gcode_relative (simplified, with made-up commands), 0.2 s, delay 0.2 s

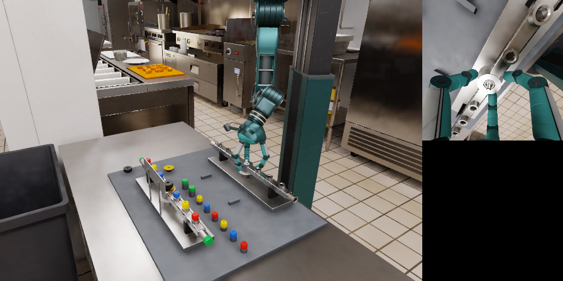R 199 347 77, 4 3 -100, -88 -48 -5, 51, tips 0 -40 152, 27 16 152, -26 15 151. Base. Camera 396 1237 571, -7 -91 -41, -100 7 0

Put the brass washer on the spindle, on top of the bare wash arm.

G91 G1 X0.2 Y0.2 Z11.7 A0.0 B0.0 C0.0 S61.3
M100 (thumb) 0.0 2.5 0.0
M100 (index) -1.0 -1.4 -0.2
M100 (middle) 0.9 -1.0 0.0
